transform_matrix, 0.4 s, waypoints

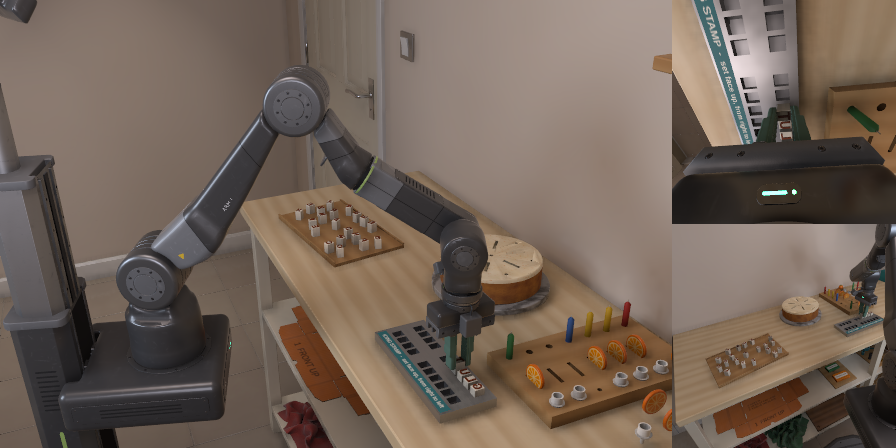R 605 -164 47, 0 0 -100, 96 28 0, 19. Base. Camera 340 -1179 802, 5 91 -42, 100 -7 -4
matrix: -0.283 0.959 -0.004 0.605 0.959 0.283 0.003 -0.164 0.004 -0.003 -1.000 0.047; gripper: 0.019
base: 0.000 0.000 0.000

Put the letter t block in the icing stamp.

matrix: -0.283 0.959 -0.004 0.605 0.959 0.283 0.003 -0.164 0.004 -0.003 -1.000 0.036; gripper: 0.012
